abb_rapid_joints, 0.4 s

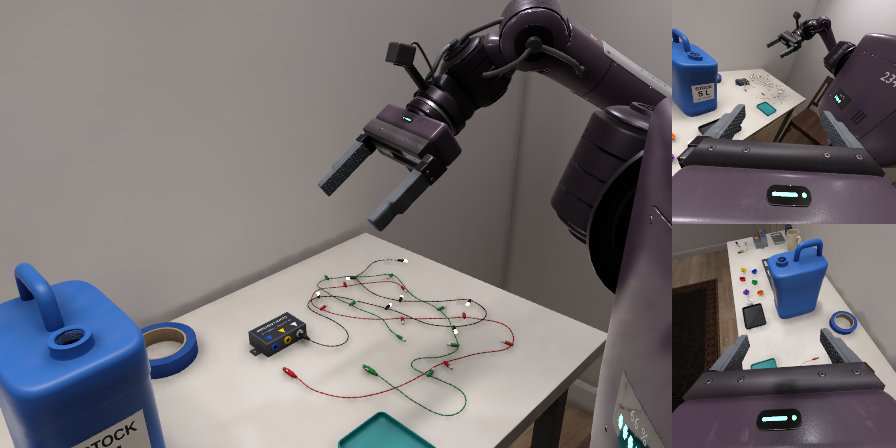R joints 108 142 -71 136 -71 40 -111, 294 -403 310, 70 41 -59, 52 -85 2, 103. L joints 20 65 -6 127 -58 53 -105, 336 94 326, -23 -96 -18, -95 17 27, 110. Torso joints 655. Camera 283 202 561, 5 -91 -42, -100 -4 -3
T_ROB_R: MoveAbsJ [108.2,142.4,-71.5,135.7,-70.7,39.6,-110.7], vmax, fine, tool0;
T_ROB_R: g_MoveTo 103.1;
T_ROB_L: MoveAbsJ [20.0,65.1,-5.9,127.3,-57.8,52.6,-104.8], vmax, fine, tool0;
T_ROB_L: g_MoveTo 110.0;
Set_torso [654.7];

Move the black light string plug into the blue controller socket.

T_ROB_R: MoveAbsJ [108.6,145.1,-76.3,140.4,-68.4,23.9,-98.5], vmax, fine, tool0;
T_ROB_R: g_MoveTo 34.3;
T_ROB_L: MoveAbsJ [20.3,65.0,-5.9,127.3,-57.9,52.6,-104.5], vmax, fine, tool0;
Set_torso [653.4];
